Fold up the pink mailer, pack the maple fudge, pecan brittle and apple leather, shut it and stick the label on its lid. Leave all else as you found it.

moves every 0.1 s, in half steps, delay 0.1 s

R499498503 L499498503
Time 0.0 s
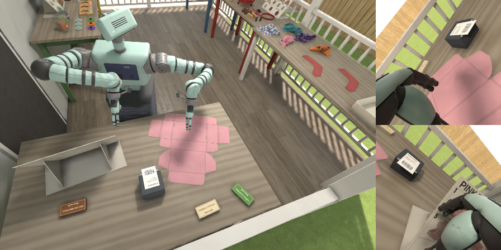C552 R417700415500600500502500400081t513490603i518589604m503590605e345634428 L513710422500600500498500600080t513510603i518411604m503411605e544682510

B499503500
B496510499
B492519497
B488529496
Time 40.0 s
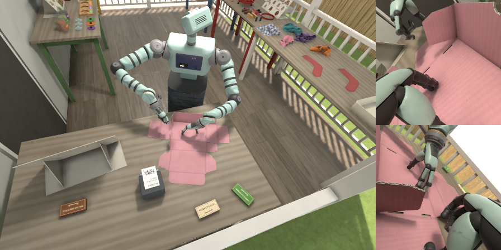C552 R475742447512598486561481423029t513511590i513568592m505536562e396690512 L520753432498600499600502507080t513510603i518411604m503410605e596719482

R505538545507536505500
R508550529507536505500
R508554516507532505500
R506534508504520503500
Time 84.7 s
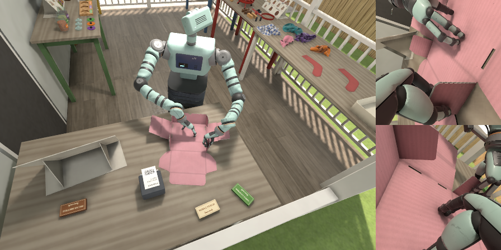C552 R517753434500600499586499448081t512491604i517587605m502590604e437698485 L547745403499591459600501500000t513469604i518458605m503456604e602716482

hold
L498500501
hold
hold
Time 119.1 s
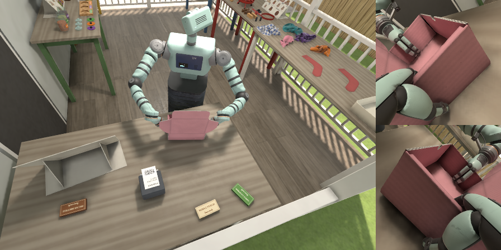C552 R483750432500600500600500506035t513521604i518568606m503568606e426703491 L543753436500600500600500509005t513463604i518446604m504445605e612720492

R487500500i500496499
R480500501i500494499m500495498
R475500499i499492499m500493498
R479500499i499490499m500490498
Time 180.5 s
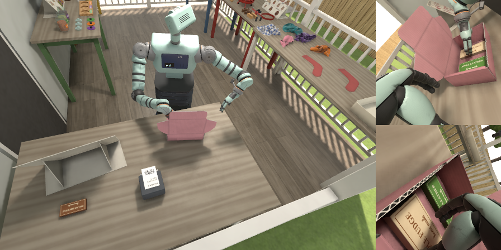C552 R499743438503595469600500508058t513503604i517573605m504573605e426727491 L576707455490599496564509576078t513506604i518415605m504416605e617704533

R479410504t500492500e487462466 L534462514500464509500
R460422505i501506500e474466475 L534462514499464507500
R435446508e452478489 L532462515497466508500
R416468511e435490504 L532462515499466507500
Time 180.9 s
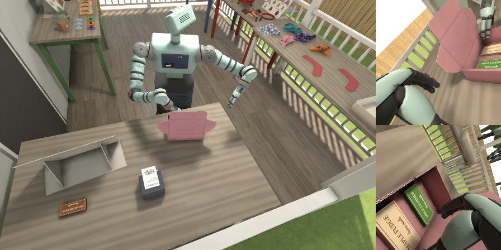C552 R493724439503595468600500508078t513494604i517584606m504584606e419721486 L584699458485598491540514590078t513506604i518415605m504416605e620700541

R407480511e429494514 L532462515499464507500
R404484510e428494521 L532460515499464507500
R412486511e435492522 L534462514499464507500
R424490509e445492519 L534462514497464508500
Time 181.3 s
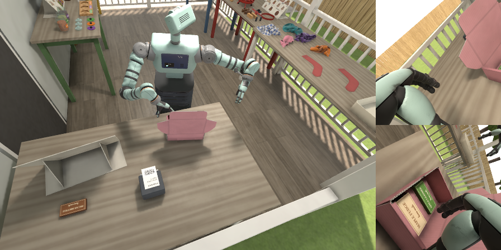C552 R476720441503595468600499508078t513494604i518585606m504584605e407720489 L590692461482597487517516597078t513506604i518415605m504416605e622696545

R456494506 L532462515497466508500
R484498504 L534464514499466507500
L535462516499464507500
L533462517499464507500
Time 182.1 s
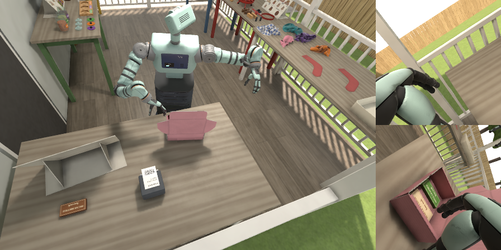C552 R465719442503595469600500508078t513494604i518585606m504584605e399719492 L606675466480594473461518590078t513506604i518415605m504416605e624685554

L532462515499464507500
L532462515499466507500
L532462515499466507500
L532462515497464508500
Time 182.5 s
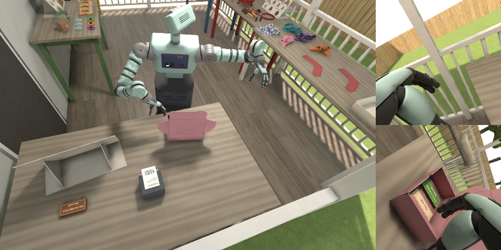C552 R465719442503595469600500508078t513494604i518585606m504584605e399719492 L615666469483593467434514574078t513506604i518415605m504416605e624676556

L532462515497464508500
L532462515499464507500
L532462515499464507500
L527464513499468507500
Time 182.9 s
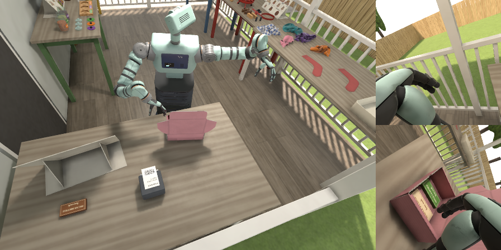C552 R465719442503595469600500508078t513494604i518585606m504584605e399719492 L622659472486591462417511555078t513506604i518415605m504416605e624670556

L516476510499480503500
L504492504
hold
L499498503500500500500
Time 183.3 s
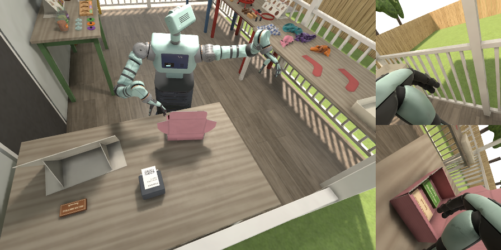C552 R465719442503595469600500508078t513494604i518585606m504584605e399719492 L626654473489591459409508541078t513506604i518415605m504416605e624666555

B500499499
B502496495
L496498502 B506490486
B510482475
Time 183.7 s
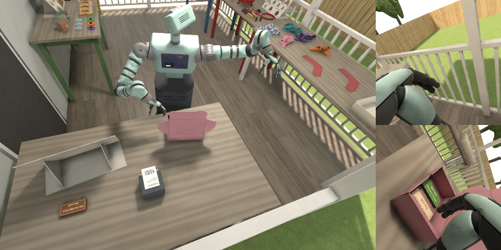C552 R464719442502595469600500507078t513494604i518585606m504584605e398719492 L625654472489590459409508542078t513506604i518415605m504416605e623666554

B513474465
B516468455
B519462447
B521456440
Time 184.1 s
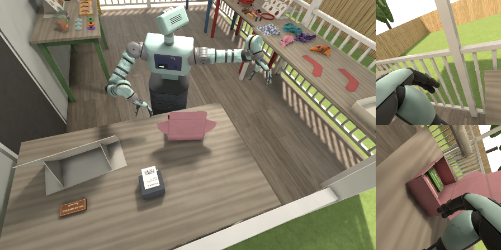C552 R440719439499595469600500497078t513494604i518585606m504584605e379719496 L603655452484591460414508551078t513506604i518415605m504416605e610666534

B523451434
B525448429
B526446425
R499498503 B526444423
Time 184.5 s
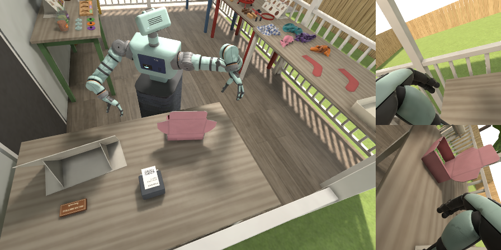C552 R387719443492595470596500474078t513494604i518585606m504584605e337719515 L549654418476591465429508570078t513506604i518415605m504416605e569666492

B526443423
B526444424
B525446426
B524449430
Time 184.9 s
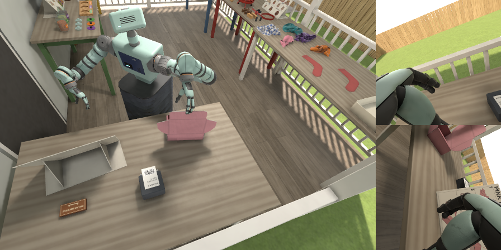C552 R341719457486595472589500454078t513494604i518585606m504584605e311719534 L494654398469591471445508583078t513506604i518415605m504416605e536666470

B522454436
B520458442
B518463449
B516470458
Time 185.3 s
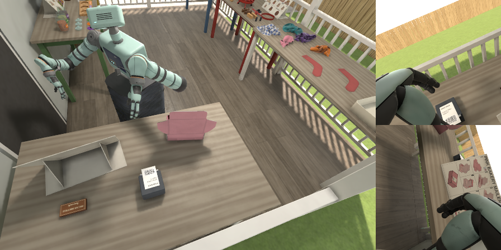C552 R300719479481595476578500437078t513494604i518585606m504584605e287719561 L439654391464591478462508592078t513506604i518415605m504416605e494666453

B512477468
B508484478
B504492488
B501501494
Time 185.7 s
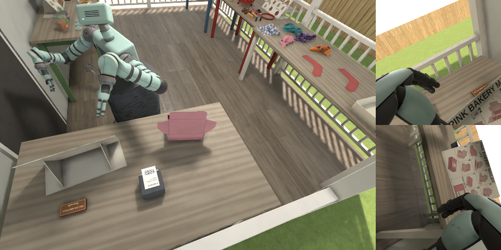C552 R280719495478595478570499429078t513494604i518585606m504584605e276719577 L408654392462591482473508596078t513506604i518415605m504416605e470666447

B500513489
B500527478
B500539467
B500549459
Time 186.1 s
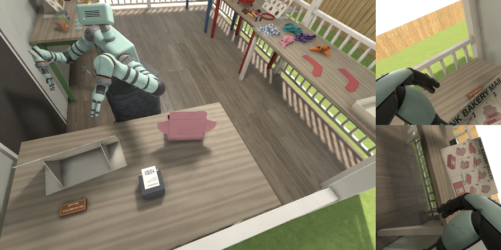C552 R283719495477595479567499425078t513494604i518585606m504584605e285719577 L405654386461591483478508597078t513506604i518415605m504416605e469666434

B501556452
B501559449
B501559449
B501555453
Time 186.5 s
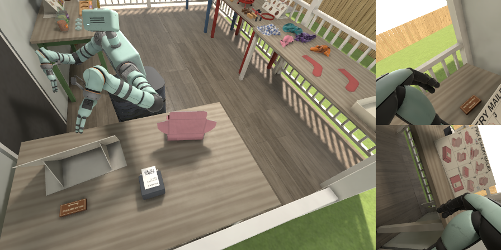C552 R291719491474595483555500416078t513494604i518585606m504584605e305719573 L395654365459591490493508599078t513506604i518415605m504416605e465666403

B501547459
B500537467
B500526478
B500512490
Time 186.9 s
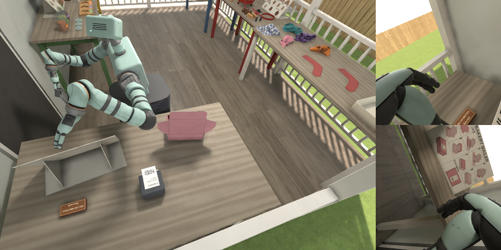C552 R296719488472595486544500410078t513494604i518585606m504584605e318719569 L385655351458591495504507600078t513506604i518415605m504416605e460666383

hold
hold
hold
hold
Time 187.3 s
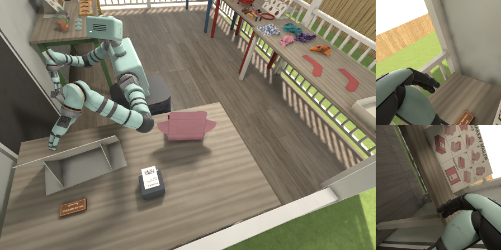C552 R296719489472595486544500410078t513494604i518585606m504584605e318719568 L384654351458591495505508600078t513506604i518415605m504416605e460666383

hold
hold
hold
L514518475501494502500
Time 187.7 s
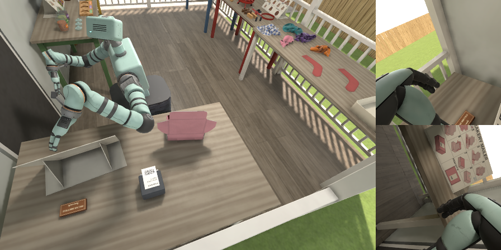C552 R296719489472595486544500410078t513494604i518585606m504584605e318719568 L384654350458591495505508600078t513506604i518415605m504416605e460666383

L528542441503488501500
L535554424504484503500
L536556421502482504500
L536558421501482502500
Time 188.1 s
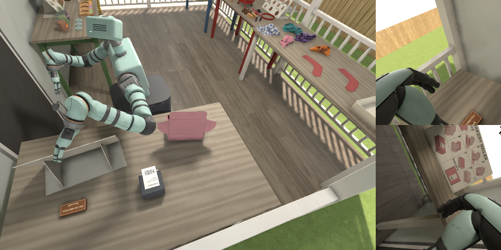C552 R296719489472595486544500410078t513494604i518585606m504584605e318719568 L389662339457590494497506600078t513506604i518415605m504416605e462672383

L538558420503482501500
L538558420504482503500
L536560421502482504500
L532566426501484502500
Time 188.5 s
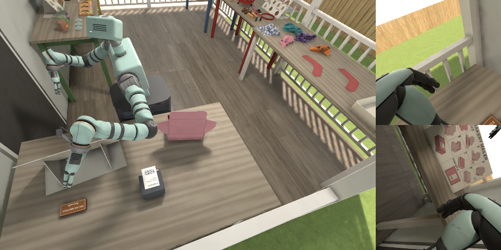C552 R296719489472595486544500410078t513494604i518585606m504584605e318719568 L398678318457590491483502598078t513506604i518415605m504416605e463681383

L524574432501484502500
L510584448501486502500
L494594467500490500500
L482600487498494501500
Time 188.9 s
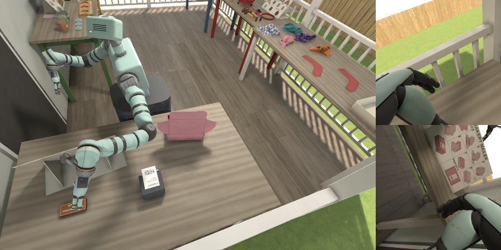C552 R296719489472595486544500410078t513494604i518585606m504584605e318719568 L401693306457590488473500596078t513506604i518415605m504416605e461685383

L473594500
L480554505
L494514505
hold
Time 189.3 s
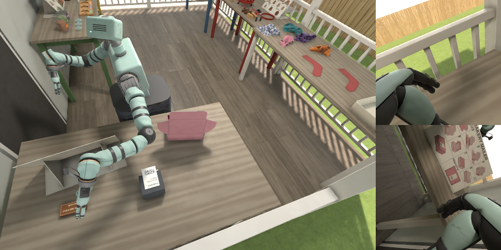C552 R296719488472595486544500410078t513494604i518585606m504584605e318719568 L397712304457589487471500596078t513506604i518415605m504416605e460693384

hold
hold
hold
L487542505
L469584509
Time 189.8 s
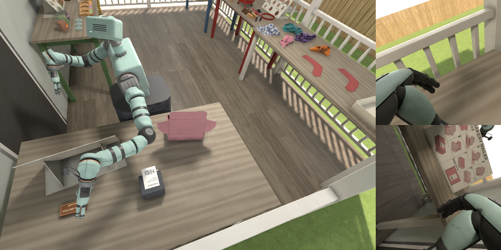C552 R296719489472595486544500410078t513494604i518585606m504584605e318719568 L396713304457589486471500596078t513506604i518415605m504416605e459695384

L460594514
L459588516
L454578521
L447568524
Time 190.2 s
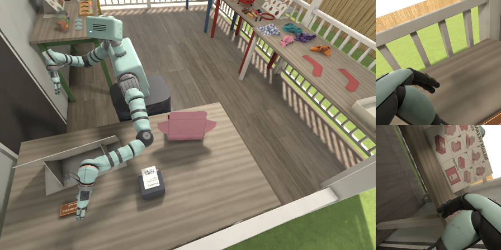C552 R296719488472595486544500410078t513494604i518585606m504584605e318719568 L387734307457589487471500596078t513506604i518415605m504416605e454705385

L444558526
L448546526
L469526518
hold
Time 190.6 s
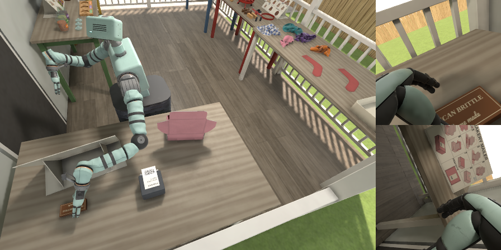C552 R296719489472595486544500410078t513494604i518585606m504584605e318719568 L375747312457589487471500596078t513506604i518415605m504416605e446712386

hold
hold
hold
hold
L501512502t500495500i500506500m500505500
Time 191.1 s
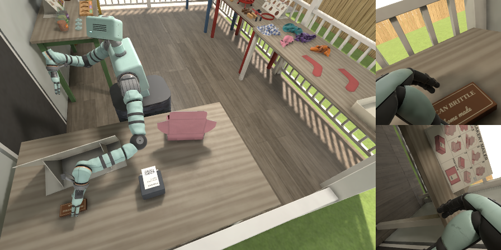C552 R296719489472595486544500410078t513494604i518585606m504584605e318719568 L375747312457589487471500596078t513506604i518415605m504416605e446712386

L500526504
L500526504t500495500
L501518502t500496500i500505500m500505500
L503508501t500495500i500505500m500505500
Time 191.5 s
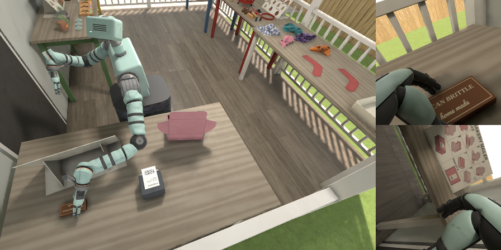C552 R296719489472595486544500410078t513494604i518585606m504584605e318719568 L375752313457589487471500596068t513501605i518421605m504420605e446714387

Lt500495500i500505500m499505500
Lt500495500i500505500m499505500
Lt500495500i500505500m499505500
Lt500495500i500505500m499505500
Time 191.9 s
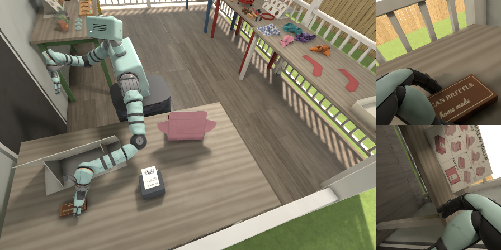C552 R296719489472595486544500410078t513494604i518585606m504584605e318719568 L375752312457589486471501596059t513496605i518427605m505422605e446715387

Lt499500500i499500500m499505500
hold
Lt500499500i500501500m499501501
Lt500491500i500506500m499503501
Lt501483499i500511500m499505501
Lt501480498i500514499m499508500
hold
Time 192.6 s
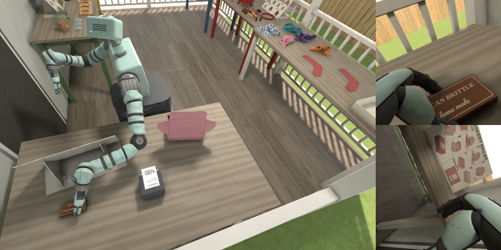C552 R296719489472595486544500410078t513494604i518585606m504584605e318719568 L375752312457589486471501596053t512491605i518428605m505423605e446715387

Li499516498m499509499
Lt502482498i499517498m499506500
L499498503
L499494503
L501486502
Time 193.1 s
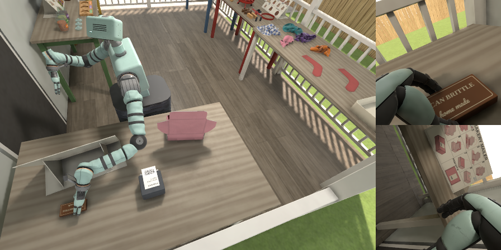C552 R296719489472595486544500410078t513494604i518585606m504584605e318719568 L375752312457589486471501596051t512491605i518428605m504427605e446715387

L501474502
L501460502
L501454502
L501468502
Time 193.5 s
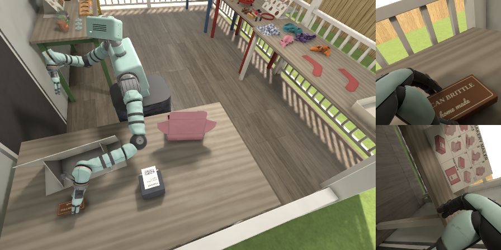C552 R296719489472595486544500410078t513494604i518585606m504584605e318719568 L375746312457589487471500596051t513491605i518428605m504427605e446713386

hold
hold
hold
L535492480
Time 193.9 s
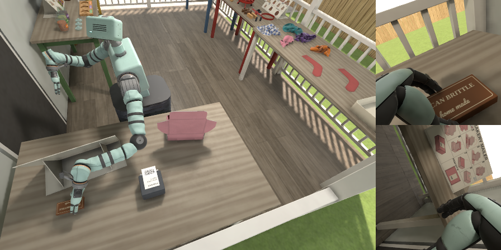C552 R296719489472595486544500410078t513494604i518585606m504584605e318719568 L374744313457589487471500596051t513491605i518428605m504427605e446712386

L568484461
L576464459
L569442467
L547418487
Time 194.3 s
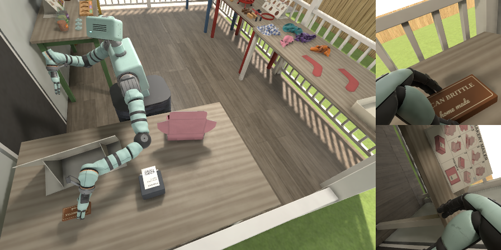C552 R296719488472595486544500410078t513494604i518585606m504584605e318719568 L390737304457589487471500596051t513491605i518428605m504427605e454705385

L527402504
L516396514
L511394517
L506394517
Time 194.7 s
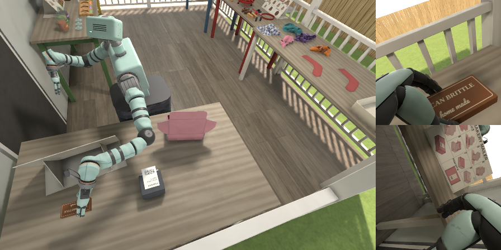C552 R296719489472595486544500410078t513494604i518585606m504584605e318719568 L394717305457589486471500596051t513491605i518428605m504427605e459697384

L502394517
L492394515
L478396514
L458404510
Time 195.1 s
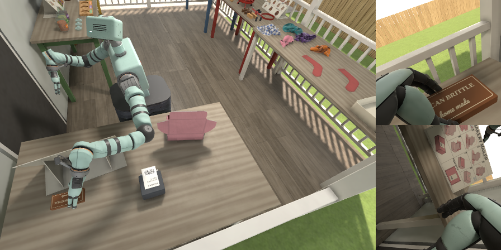C552 R296719489472595486544500410078t513494604i518585606m504584605e318719568 L392692309457589487471500596051t513491605i518428605m504427605e457682381

L444416504t501481497m501503500
L447436502e464408496
L456452502e471412504
L462460501e470424506
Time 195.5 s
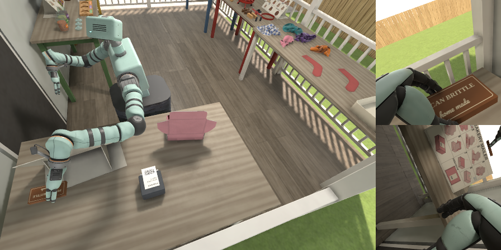C552 R296719489472595486544500410078t513494604i518585606m504584605e318719568 L380677309458590487471500596051t512491605i518428605m505427605e449662380

L479472499
hold
hold
hold
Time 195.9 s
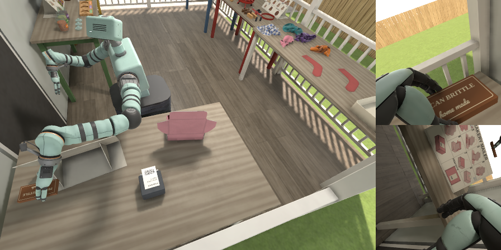C552 R296719489472595486544500410078t513494604i518585606m504584605e318719568 L377674308457589487471500596051t512491605i518428605m505427605e447657380

hold
B498494507
B496484521
B493472536
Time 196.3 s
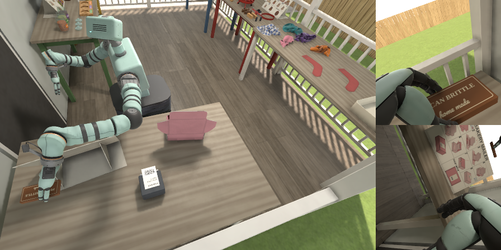C552 R296719487472595486545500411078t513494604i518585606m504584605e318719569 L380675309457589486469500595051t512491605i518428605m505427605e448657382

B491461549
B490453559
Lt503481497 B489449566
B489448567
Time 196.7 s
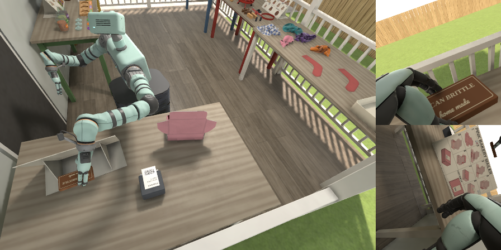C552 R298719487475595481561500421078t513494604i518585606m504584605e304719569 L414674327461589478452500588051t512491605i518428605m505427605e468657411

B489449565
B490454559
B491462548
B493473535
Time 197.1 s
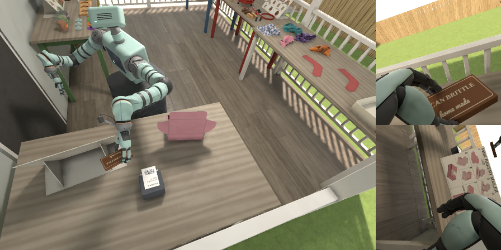C552 R300719486479595477573500432078t513494604i518585606m504584605e293719568 L441674347465589472438500578051t513491604i518428605m505427605e479657436

B496485520
B498497509
B497506510
B493514519
